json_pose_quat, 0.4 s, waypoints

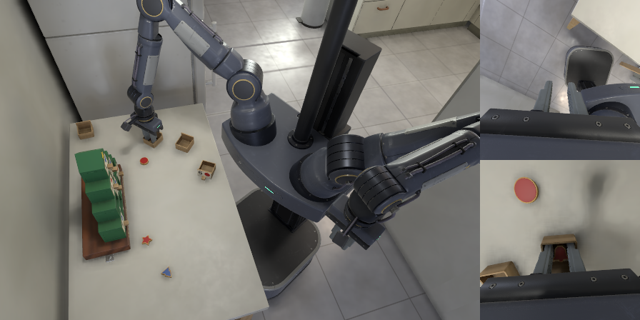R 307 -443 23, 0 0 -100, 29 -96 0, 23. L 236 322 295, 0 0 -100, 0 -100 0, 25. Base. Camera 661 361 1012, -45 -41 -80, -73 67 7
{"right": {"position": [0.307, -0.443, 0.023], "rotation": [0.001, -0.989, -0.145, 0.002], "gripper": 0.023}, "left": {"position": [0.236, 0.322, 0.295], "rotation": [0.000, -1.000, -0.002, -0.002], "gripper": 0.025}, "base": [0.000, 0.000, 0.000]}

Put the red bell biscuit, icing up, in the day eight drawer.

{"right": {"position": [0.307, -0.442, 0.020], "rotation": [0.000, -0.989, -0.145, 0.002], "gripper": 0.026}, "left": {"position": [0.235, 0.322, 0.295], "rotation": [-0.001, -1.000, -0.002, -0.002]}}
